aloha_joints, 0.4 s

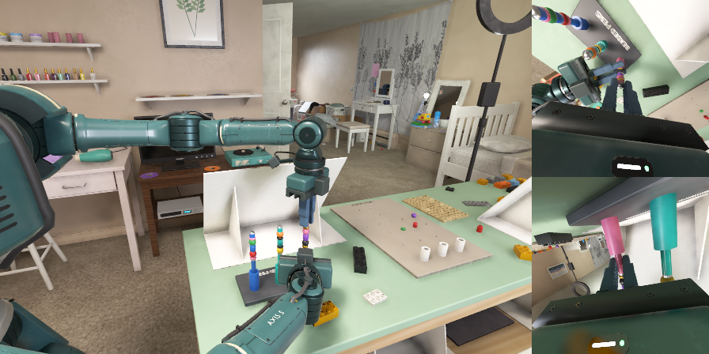R joints 53 4 -72 48 -35 24 -98, 606 135 82, 39 90 -22, -92 40 0, 10. L joints 84 16 -78 53 79 -94 -18, 606 137 175, 0 0 -100, 81 59 0, 12. Torso joints 401. Base. Camera 359 -414 504, 24 91 -35, 96 -26 -1
[1.457, 0.282, -1.364, 0.924, 1.382, -1.641, -0.320, 0.11, 0.924, 0.073, -1.251, 0.831, -0.616, 0.416, -1.705, 0.09, 0.401, 0.000, 0.000, 0.000]

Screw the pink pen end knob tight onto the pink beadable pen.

[1.487, 0.288, -1.423, 0.929, 1.431, -1.618, -1.225, 0.00, 0.929, 0.077, -1.257, 0.840, -0.616, 0.411, -1.694, 0.00, 0.399, 0.000, 0.000, 0.001]
